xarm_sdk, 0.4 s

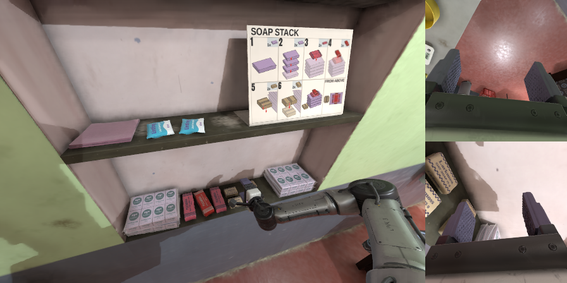R 459 -479 154, 87 -45 -23, 20 -11 97, 70. L 485 388 409, 0 0 -100, 0 -100 0, 94. Head -42 33. Camera 226 -60 716, 62 -57 -54, -67 -74 0
right.set_servo_cartesian([458.6, -479.3, 153.9, 103.1, -0.1, 62.7])
right.set_gripper_position(632)
left.set_servo_cartesian([485.4, 387.6, 408.9, -179.9, 0.0, 0.0])
left.set_gripper_position(850)
head.move(-42.4, 33.0)

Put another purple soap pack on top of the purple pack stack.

right.set_servo_cartesian([538.6, -383.7, 154.1, 105.1, 0.0, 62.6])
left.set_servo_cartesian([485.3, 387.7, 409.0, -180.0, 0.0, 0.0])
